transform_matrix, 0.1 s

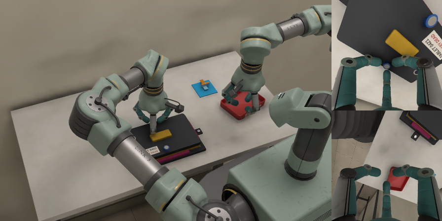R 366 -152 122, 0 0 -100, 99 -16 0, 30, tips 0 -23 133, 20 11 132, -20 11 132. L 507 82 39, 0 1 -100, -85 52 1, 27, tips 0 21 132, 19 -10 133, -19 -10 133. Base. Camera -311 568 1081, 58 -38 -72, -53 -85 1
right matrix: 0.162 0.987 0.002 0.366 0.987 -0.162 -0.001 -0.152 0.000 0.002 -1.000 0.122; gripper: 0.030; thumb: 0.000 -0.023 0.133; index: 0.020 0.011 0.132; middle: -0.020 0.011 0.132
left matrix: -0.522 -0.853 -0.004 0.507 -0.853 0.522 0.005 0.082 -0.003 0.006 -1.000 0.039; gripper: 0.027; thumb: 0.000 0.021 0.132; index: 0.019 -0.010 0.133; middle: -0.019 -0.010 0.133
base: 0.000 0.000 0.000

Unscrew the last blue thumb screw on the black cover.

right matrix: 0.164 0.986 0.002 0.366 0.986 -0.164 -0.002 -0.152 -0.002 0.002 -1.000 0.122
left matrix: -0.518 -0.855 -0.001 0.508 -0.855 0.518 0.003 0.082 -0.003 0.002 -1.000 0.037; gripper: 0.020; thumb: 0.000 0.016 0.133; index: 0.014 -0.008 0.133; middle: -0.015 -0.008 0.133
